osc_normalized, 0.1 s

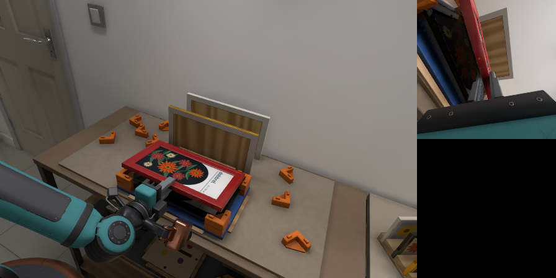R 442 -361 108, 99 -4 -13, 13 -1 99, 14. Camera -10 -648 645, 76 31 -57, 42 -90 8

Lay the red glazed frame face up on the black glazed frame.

[0.002, 0.000, -0.032, -0.003, -0.014, -0.001, 1.00]
